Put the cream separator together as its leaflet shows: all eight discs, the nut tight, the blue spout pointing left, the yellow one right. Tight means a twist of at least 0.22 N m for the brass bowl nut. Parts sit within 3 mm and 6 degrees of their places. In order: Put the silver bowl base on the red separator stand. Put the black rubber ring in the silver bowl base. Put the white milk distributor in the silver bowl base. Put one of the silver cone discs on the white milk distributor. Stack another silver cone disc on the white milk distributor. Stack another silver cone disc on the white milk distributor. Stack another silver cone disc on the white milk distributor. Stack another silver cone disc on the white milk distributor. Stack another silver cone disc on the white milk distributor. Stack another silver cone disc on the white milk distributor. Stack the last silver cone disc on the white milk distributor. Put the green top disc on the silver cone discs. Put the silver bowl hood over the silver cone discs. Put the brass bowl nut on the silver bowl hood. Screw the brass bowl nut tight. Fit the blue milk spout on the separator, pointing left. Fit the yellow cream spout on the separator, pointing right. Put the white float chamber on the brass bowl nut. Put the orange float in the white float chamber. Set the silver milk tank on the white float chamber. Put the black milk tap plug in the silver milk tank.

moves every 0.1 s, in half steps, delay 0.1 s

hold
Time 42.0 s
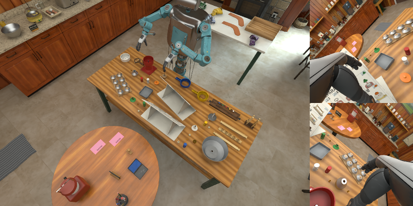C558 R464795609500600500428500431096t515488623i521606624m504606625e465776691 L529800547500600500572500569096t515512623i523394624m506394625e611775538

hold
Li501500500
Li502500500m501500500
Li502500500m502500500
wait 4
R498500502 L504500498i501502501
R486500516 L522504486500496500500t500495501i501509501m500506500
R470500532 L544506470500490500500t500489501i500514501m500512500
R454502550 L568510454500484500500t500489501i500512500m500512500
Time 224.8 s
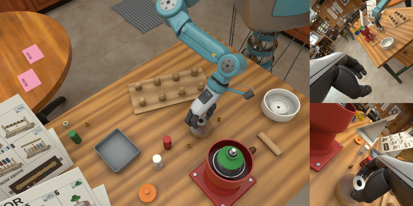C555 R523680354500600500413500450034t515522624i524571626m506572625e504621427 L702613384500600500577500564027t515474624i524432625m506432625e751583460

Rt501510498i499497499m500498499
Rt501511498m500496499
Rt501511498i499493499m500494499
Rm500493499
Rt500511498
hold
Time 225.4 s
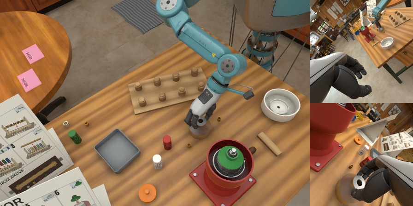C555 R523680354500600500413500450032t515524624i523571625m506572625e504621427 L702613384500600500577500564027t515474624i524432625m506432625e751583460

R500498498m500494498
R502480491500496500500
R506456482500490500500e494476491
R508426472500482500500
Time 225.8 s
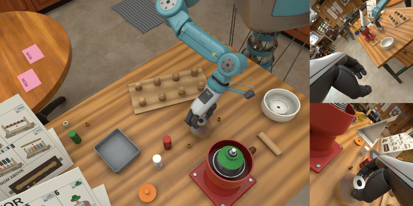C555 R523678353500600500414500448032t515524624i523571625m506572625e503621427 L702613384500600500577500564027t515474624i524432625m506432625e751583460

R510404465500476498500
R512394462500474498500
R509394461500476500500
R511396460500476500500
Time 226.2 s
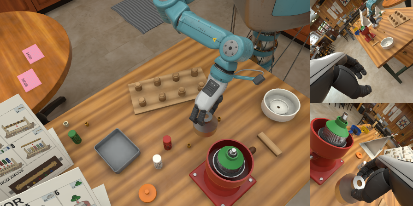C555 R525658346500600500424500435032t515524624i523571625m506572625e502614424 L702613384500600500577500564027t515474624i524432625m506432625e751583460

R513398458500474500500
R512400454500474500500
R515402449500476500500
R519406440500476500500
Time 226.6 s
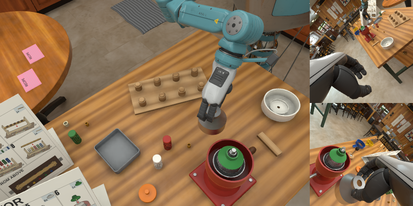C555 R527637336500600500437500422032t515524624i523571625m506572625e505608417 L702613384500600500577500564027t515474624i524432625m506432625e751583460

R519416432500474500500
R524436418498474500500
R526460410498476500500
R526484416498480500500
